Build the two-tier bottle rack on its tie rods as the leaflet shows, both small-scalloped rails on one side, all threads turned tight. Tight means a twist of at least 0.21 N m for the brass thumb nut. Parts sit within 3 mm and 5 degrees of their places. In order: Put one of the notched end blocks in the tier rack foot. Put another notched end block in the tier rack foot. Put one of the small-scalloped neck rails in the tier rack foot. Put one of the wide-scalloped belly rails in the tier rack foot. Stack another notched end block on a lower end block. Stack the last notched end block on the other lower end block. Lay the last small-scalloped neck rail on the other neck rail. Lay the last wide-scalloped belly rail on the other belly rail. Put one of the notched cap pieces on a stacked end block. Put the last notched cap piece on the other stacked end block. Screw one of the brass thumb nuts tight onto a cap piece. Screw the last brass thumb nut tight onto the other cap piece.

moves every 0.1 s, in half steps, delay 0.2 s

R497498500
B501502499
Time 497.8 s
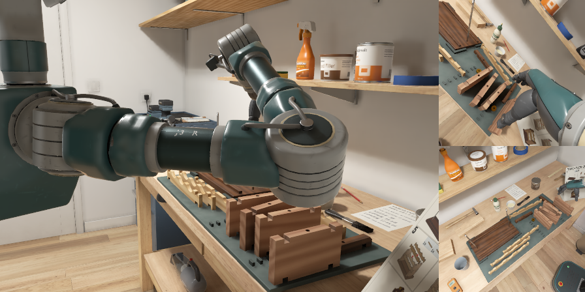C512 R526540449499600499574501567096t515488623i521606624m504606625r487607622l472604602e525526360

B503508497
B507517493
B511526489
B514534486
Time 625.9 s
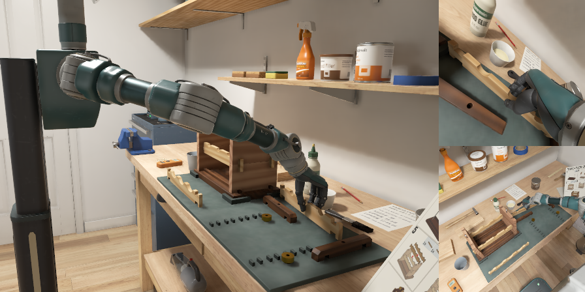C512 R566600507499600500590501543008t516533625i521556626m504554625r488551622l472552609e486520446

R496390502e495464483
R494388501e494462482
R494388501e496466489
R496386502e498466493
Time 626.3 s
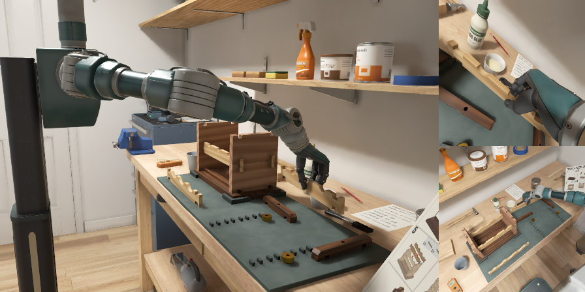C512 R566581507499600500591501542008t516533625i521556626m504554625r488551622l472552609e485511441

R496390502e498466499
R492398504e498470499
R484406513e502472504
R472416529e504472508
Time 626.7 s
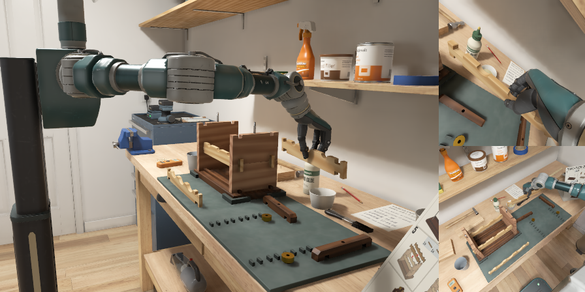C512 R565558507499600500591501542008t516533625i521556626m504554625r488551622l472552609e483504439

R457430548500498500500
R442440564
R432450574500496500500
R428460578
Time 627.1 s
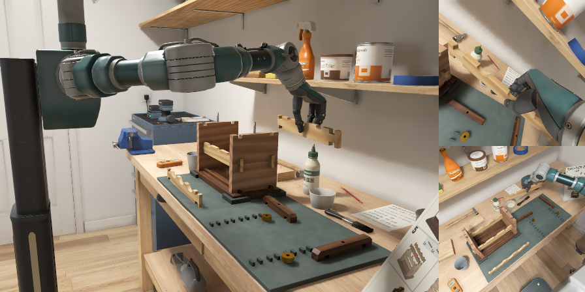C512 R561541512499600500590501543008t516533625i521556626m504554625r488551622l472552609e483498440

R426468581500496500500e513478528
R426474581499496502500
R424478583499496502500t499512496m500499499
R423484585500496500500
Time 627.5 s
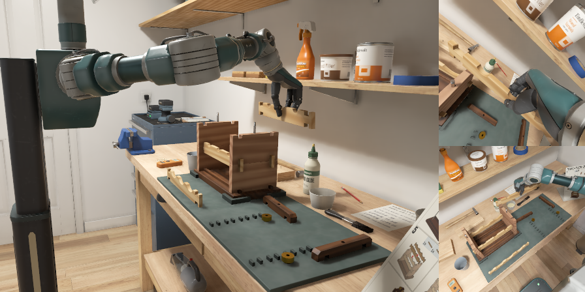C512 R547532528500600500589500545008t516533625i521556626m504554625r488551622l472552609e486494444

R422488583500496500500e517482549
R423492582e516480554
R423496582500496500500e517484559
R424502583500496500500e516484564
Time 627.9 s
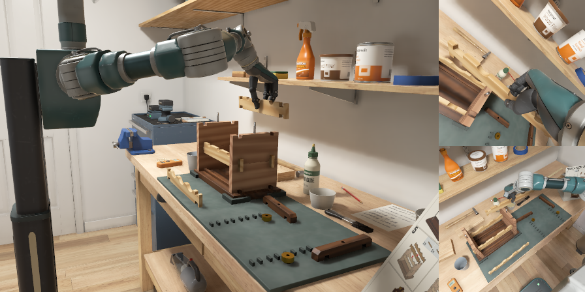C512 R532528546499600499588501547008t516533624i521556626m504555625r488551622l472552609e490490454

R423508585500496503500
R424514583499496502500
R427522580500496500500
R431532575
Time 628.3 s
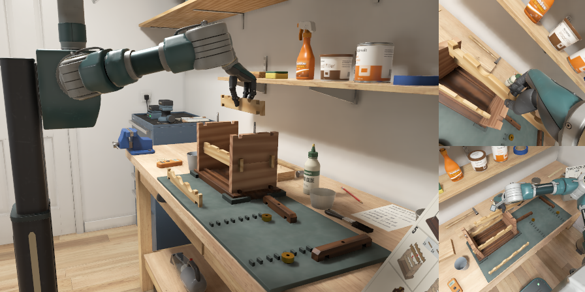C512 R516529563499600499587501549008t516533624i521556626m504555625r488551622l472552609e493486468

R443542559502498501500e505510565
R461548540500498500500
R478540521
R488528509m500499500r500497498
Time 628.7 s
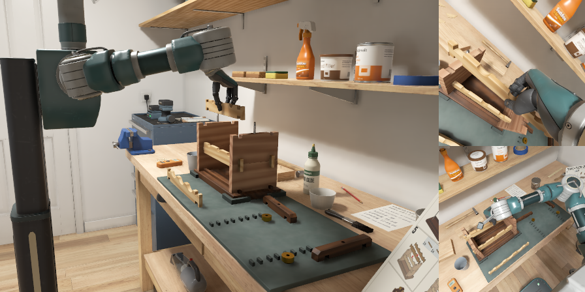C512 R503536579499600499586501551008t516533624i521556626m504555625r488551622l472552609e495487483

R495516503
hold
hold
hold
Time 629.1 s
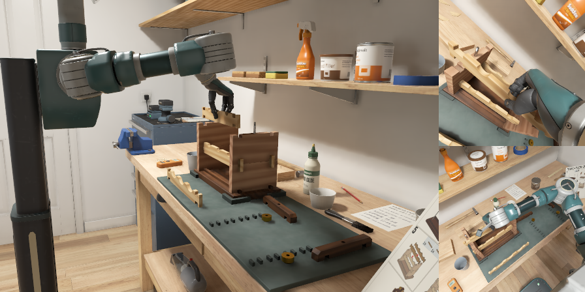C512 R500542581499600499586501551008t516533624i521556626m504555625r488551621l472552609e496490487

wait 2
R497502500500498500500
R498506499500496503500
R501508498502496504500
R501508498502496504500
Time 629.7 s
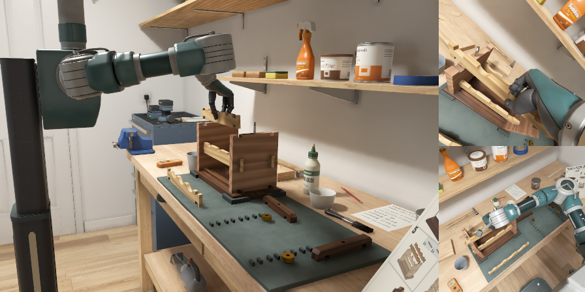C512 R500543582499600499585501552008t516533624i521556626m504555625r487551621l472552609e496490487

R500510500500496503500
R500510500500494503500
R500510500500496503500
R498508499500498503500
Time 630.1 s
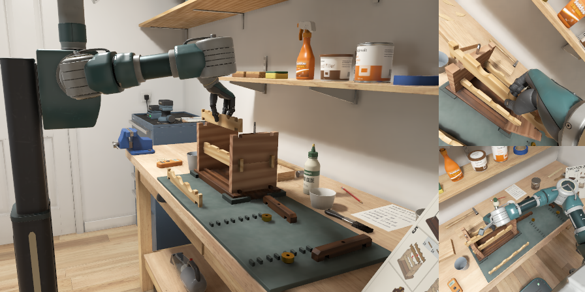C512 R501545581496600500583503555008t516533624i521556626m504555625r487551621l472552609e496492485

R497510500500498503500
R496510502
R496510502
R496508502
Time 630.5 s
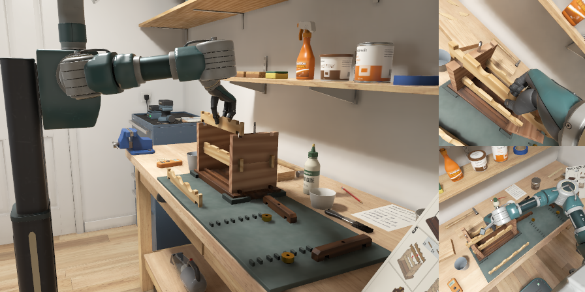C512 R501547581494600500582505557008t516533624i521556626m504555625r487551621l472552609e496494484

R497508500
R497510500
R497510500
R496510502
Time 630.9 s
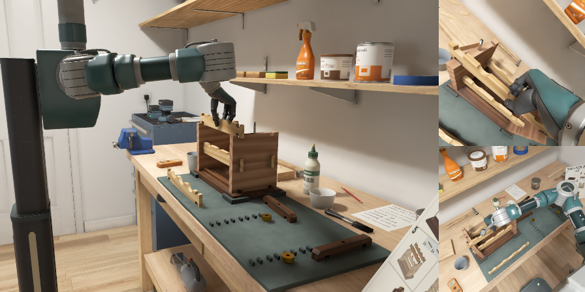C512 R501549581494600500582505557008t516533624i521556626m504555625r487551621l472552609e497495484

R496510502
R496510502
R498508503
R498508503e500498500
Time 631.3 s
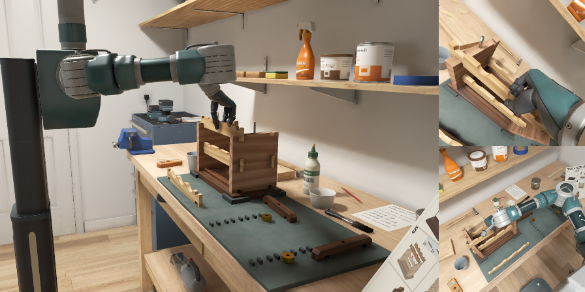C512 R501552581493600500582505557008t516533624i521556626m504555625r487551621l472552609e497497484

R496508502
hold
hold
Rt499506499i500496499r500499500
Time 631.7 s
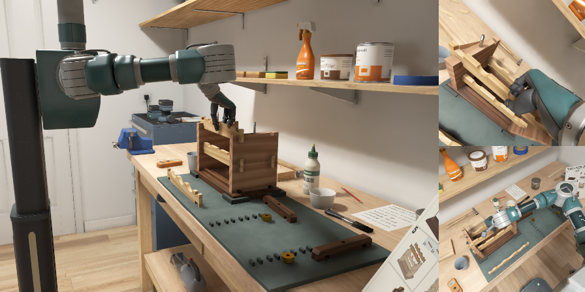C512 R501553581494600501582505557008t515532625i521556626m504555625r487551621l472552609e497496484

R497504500t501500500i500500501m500499500r500500501
R497502500t500499500i500501500m500501500r500501500l500501500
R497500500t500499500i500501499m500502500r500502499l500502500
R496490502t500498500i500502499m500503500r500503499l500503500
R494478501t500498500i500503500m500504500r500503500l500504500
R493458499t500493499i500510500m500511500r500513501l500510500
R488446496t500495500r500513500l500514500
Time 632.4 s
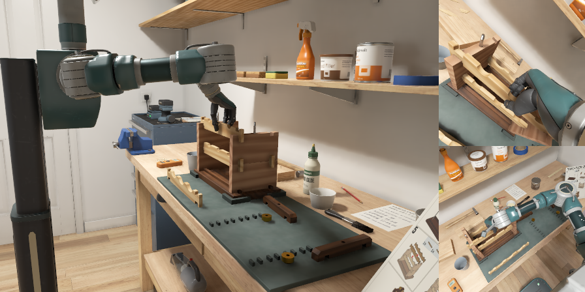C512 R501553581493600500582505557012t516530625i521558626m504556625r487553621l472553609e497496484

R475446490500500497500t499498500i500506500r500510500l500510500
R458458482500502497500l501507500
R441478474500504497500t500502500r500502500e496478489
R429502467498504499500t500501500e497486490
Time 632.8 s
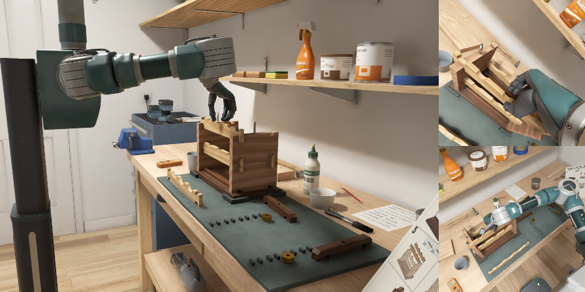C512 R499543580494600500582504557028t515525625i521567626m504567625r487566621l472567609e496492483

R420528463497504498500
R417548463498504496500
R422566467
R431576468498504499500
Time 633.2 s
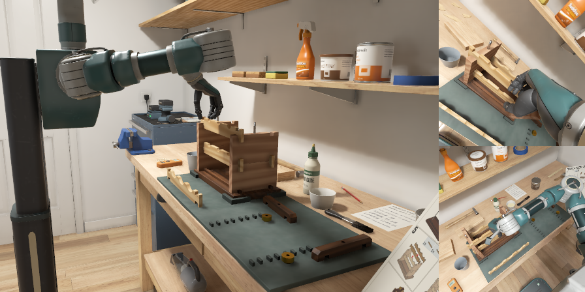C512 R485543573496600500584503554026t515526625i521568626m504567625r487568621l473570609e495489482

R441584474e504542524
R452592480498502499500e504548524
R469598488e501556524
R482602494
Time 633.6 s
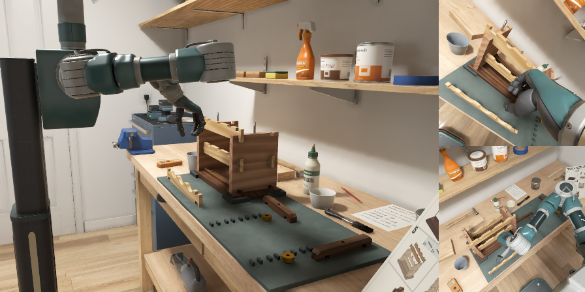C512 R471558566498600500585502552027t515526625i521568626m504567625r487568621l473570609e497496485

R492602497
R496600499e495562509
R497580500
R497560500
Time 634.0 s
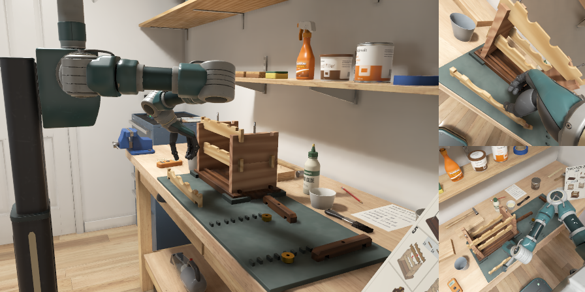C512 R467579564498600499585502552027t515526625i521568626m504567625r487568621l473570609e497510489

R497538500
R499522502
hold
hold
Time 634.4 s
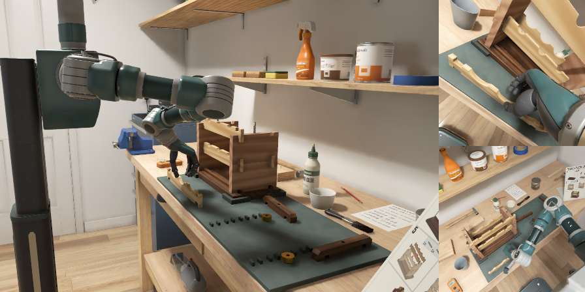C512 R466593564498600499585502552027t515526625i521568626m504567625r487568621l473570609e496518490

hold
R497500500
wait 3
R497512500498502499500
R500524500
R500534500
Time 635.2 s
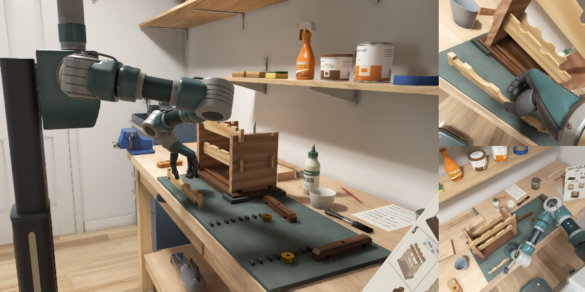C512 R467594564499600500585501552027t515526625i521568626m504567625r487568621l473570609e496519490

R500536500e496516502
R497534500e496514505
R497524500
R497514500
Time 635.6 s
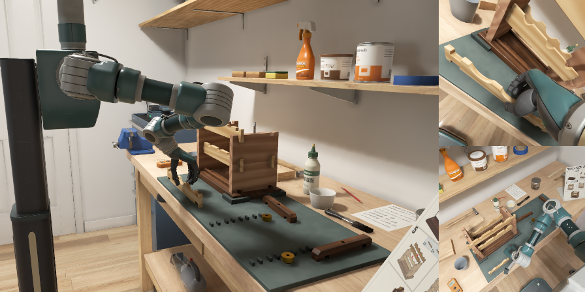C512 R467601564499600499586502551027t515526625i521568626m504567625r487568621l473570609e495523491

hold
hold
hold
Rt500506500i500494500m500495500r500496500l500495500
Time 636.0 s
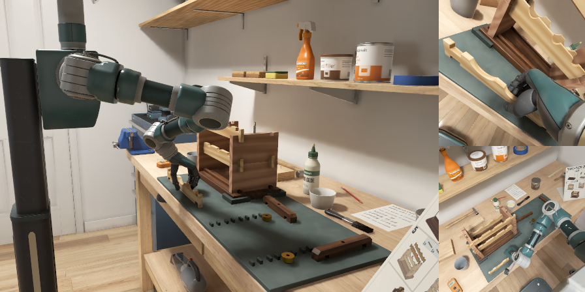C512 R467604564499600499586501551027t515526625i521568626m504567625r487568621l473570609e495525491

hold
Rt500506500i500493500m500495500r500496500l500495500
Rt500505500i500493500m500495500r500496500l500494500
Rt500505500i500493500m500495500r500496500l500494500
Rt500503499i500493499m500495500r500496500l500494500
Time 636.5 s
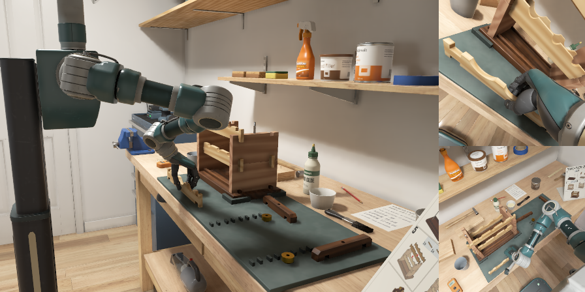C512 R467604564499600499586501551014t515532625i521561626m504562625r487563621l473564610e495525491

Rt500501499i500498499m500495500r500496500l500494500
Ri500499499m500495500r500496500l500494500
Rm500497500r500496500
Rt500507498i500495498m500500499r500492500l500497499
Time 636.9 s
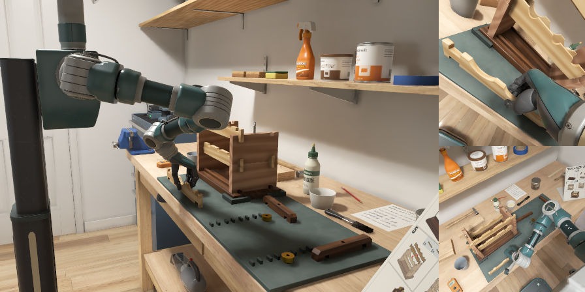C512 R467604564499600499586501551010t515532625i521557626m504556626r487558621l472556610e495525491

Rt501511497i499492498m500499498
Rt501514496i499491498m500498498l500499500
R497494500r501498499
R497486500r501497499
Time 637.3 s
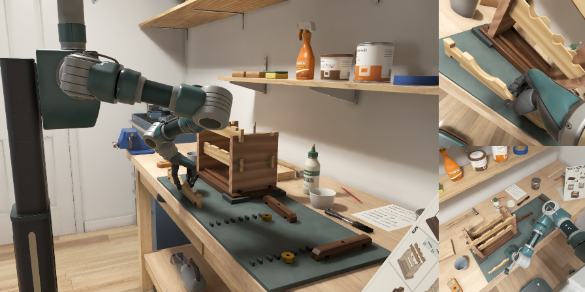C512 R467604564499600499586501551008t515533624i521556626m504555625r487552622l472552609e495525491

R499464502i500492497
R499436502r500498499e508458496
R502412504e509442495
R505398507e508432493
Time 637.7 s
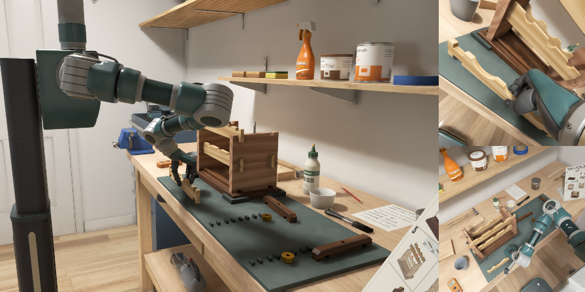C512 R467599564499600499586501551008t516533625i521556626m504555625r487552622l472552609e495523491

R511392509
R517392511
R524394514
R529398518e497430485
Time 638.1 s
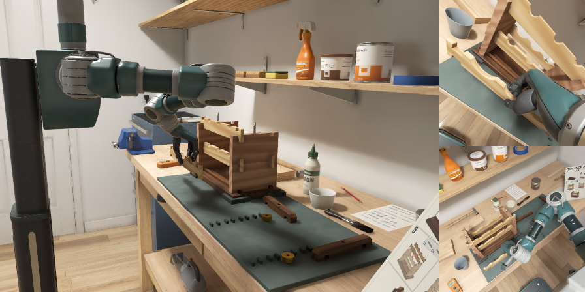C512 R469578565499600499586501551008t516533625i521556626m504555625r487552622l472552609e497510489

R538400523e494432485
R545404527e495442481
R553410529500498500500e492452484
R561418533
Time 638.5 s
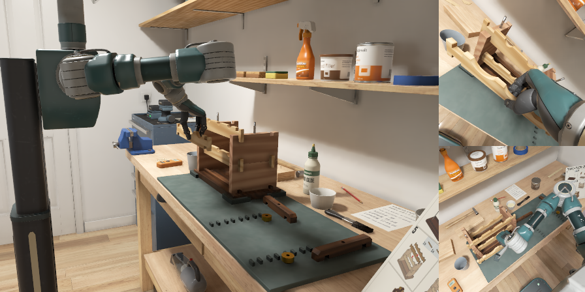C512 R477556569499600499586501551008t516533625i521556626m504555625r487552622l472552609e497495486

R568426536
R575434541t499513496m500499500r501497499
R579444545501500498500
R585456547e497490523
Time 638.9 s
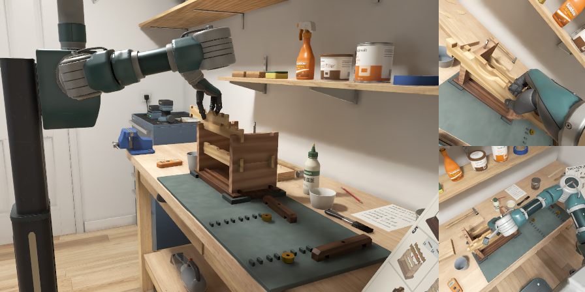C512 R491540576499600499586502552008t516533625i521556626m504555625r487552622l472552609e495487484

R590472548e498496532
R591486549e499506540
R590506548e501518541
R583526543e502530542
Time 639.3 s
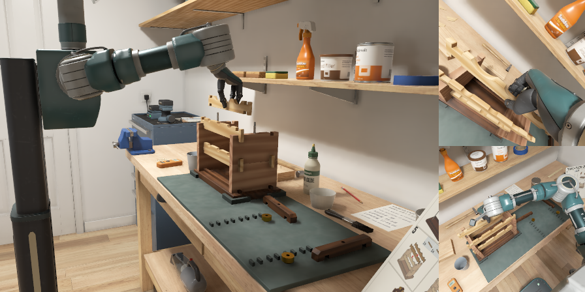C512 R510532586499600499585502552008t515533625i521556626m504555625r487552622l472552609e495485489

R564542532e503534535
R537550521e503534522
R517544511e502524514
R505532504
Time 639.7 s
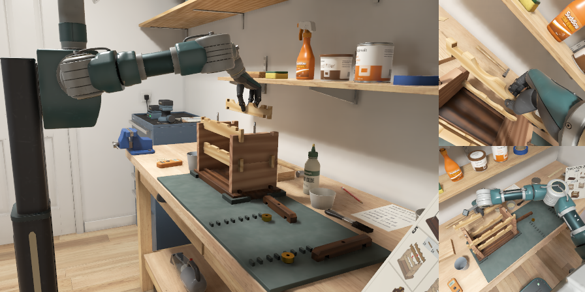C512 R527538594498600499585502552008t515533625i521556626m504555625r487552622l472552609e495489497

R499518502r501496498
hold
hold
hold
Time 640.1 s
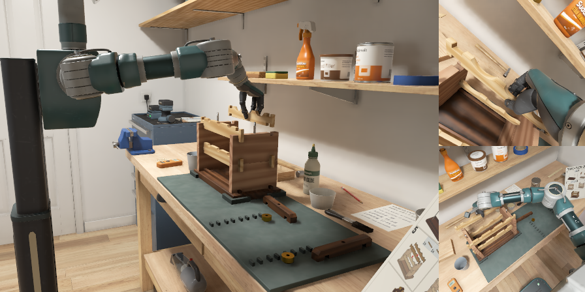C512 R529544595499600499585501552008t515533625i521556626m504555625r488552622l472552609e495493499

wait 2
R494500501500498500500
R496504499501498498500
R497508498501498498500
R498510499501498498500
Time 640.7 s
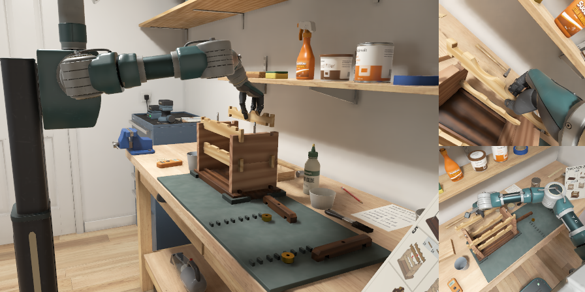C512 R528544595499600499585501553008t515533625i521556626m504555625r488552622l472552609e495493499

R498510499501498498500
R497510500502498497500
R496510499
R496510499501498498500
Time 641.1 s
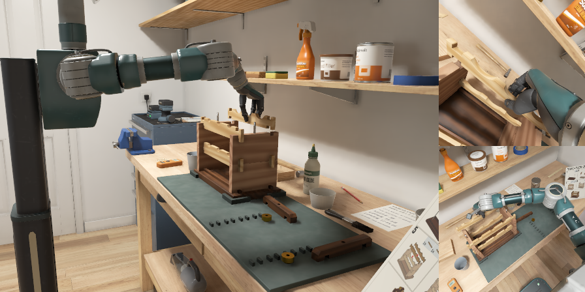C512 R529547594500600500584499554008t515533625i521556626m504555625r488552622l472552609e496494497

R497510500
R497510500
R497508500
R497508500
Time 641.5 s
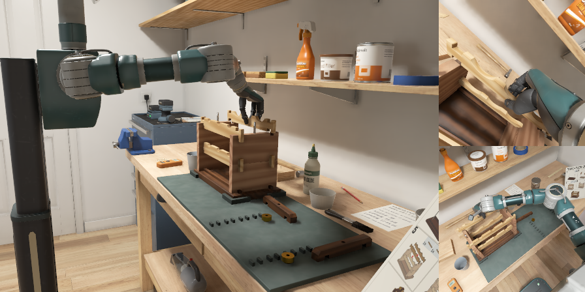C512 R529549594501600501584498555008t515533625i521556626m504555625r488552622l472552609e496496496

R497508500
R496510502
R496510502
R496510502
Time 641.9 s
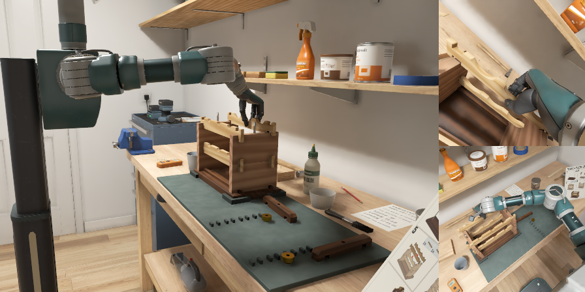C512 R529551594502600501584498555008t515533625i521556626m504555625r488552622l472552609e496497496

R497508500
R497508500
R497510500
R496510502
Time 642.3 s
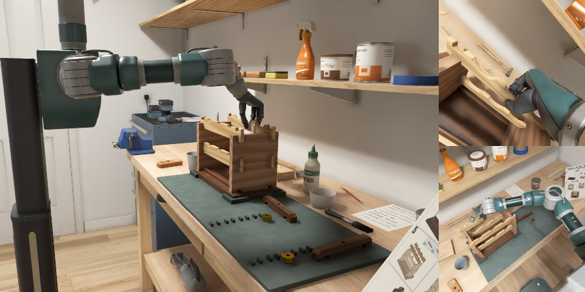C512 R529553594501600501584498555008t515533625i521556626m504555625r488552622l472552609e496498496

R496506502
hold
hold
Rt499506498i500496498m501500500r500498499
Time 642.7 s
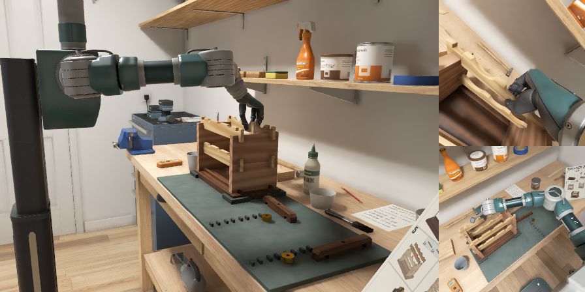C512 R529554594502600502584498555008t515533625i521556626m504555625r488552622l472552609e496499497

Rt500501500i500501500m500500501r500500501
R494502501t500499500m500501500r500501500l500501500
R494498501t500499500i500502500m499502500r500502500l500502500
R497488500t500498500i500502500m500503500r500502499l500503500
R497476500t500497500i500503500m500503500r500503500l500504500
R498452496500502500500t500493500i500510500m500509500r500509499l500509500e498476496
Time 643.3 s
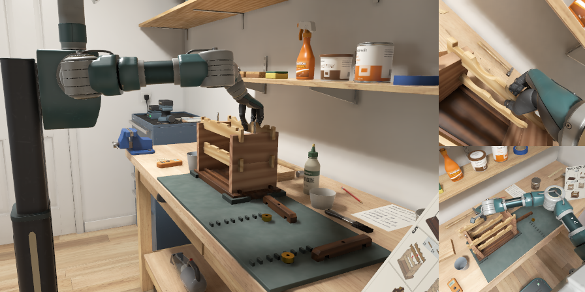C512 R528555594501600501584498555011t515531625i521558626m504556625r488553622l472553609e496499497

R499434489500504500500t500489500i500513500m500514500r500513500l500515500e497466490
R505426471500508500500t500493500l500513500e498462480
R513434451500512500500r500511500l500510500e499466466
R520448432500520500500r500507500l500507500
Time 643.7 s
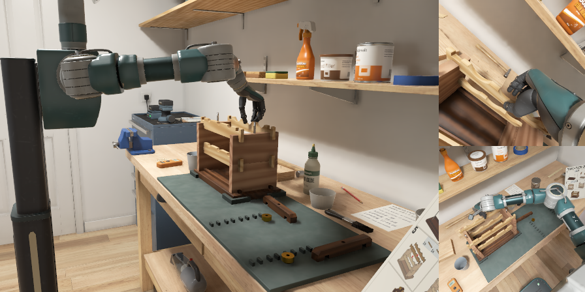C512 R529546593501600502584498554028t515524625i522568626m504566625r488562621l472563609e496495495

R526466416499526502500
R531488405499530502500t500501500
R532502401499532502500e496498433
R532514401499534502500e495504435
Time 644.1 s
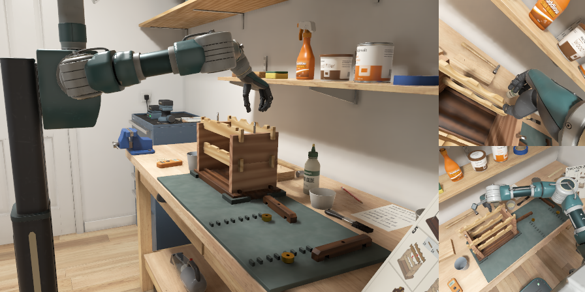C512 R533535579501600501591498541037t515521625i522573626m504572625r488573621l472574609e496489485

R531520402498534499500e494510439
R531528402498534499500e493514444
R531532402499534502500e491514444
R531534405499534502500
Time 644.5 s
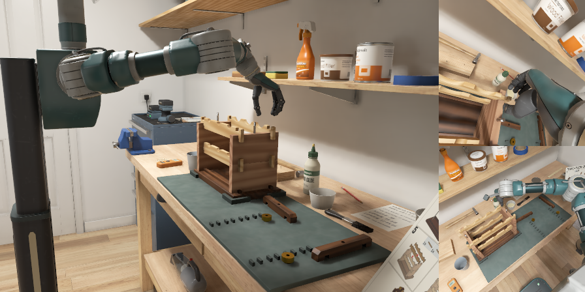C512 R541537558501600501598498518036t515521625i522573626m504572625r488573621l472575609e494490471

R531538405499532502500
R530540407500532500500
R530542407500534500500e488518457
R530544407500534500500e487514462
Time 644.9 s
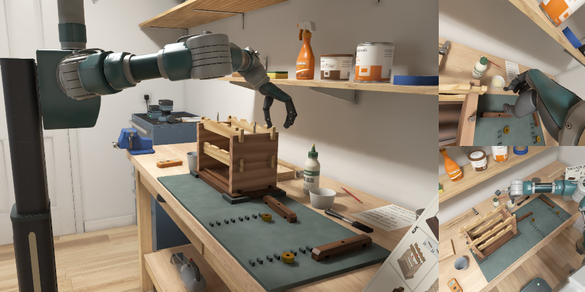C512 R548545537501600500600499494036t515521625i522573626m504572625r488573621l472575609e492493460

R529544408500534500500
R529546408499534502500
R531546409499534502500
R529548411498534499500
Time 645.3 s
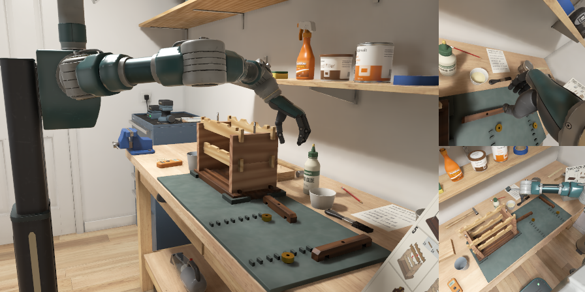C512 R554554517501600501595500470036t515521625i522573626m504572625r488573622l472575609e489497451

R528550410498534499500e490518480
R528550410500534500500e496516489
R529552411500534500500
R528554413500534500500
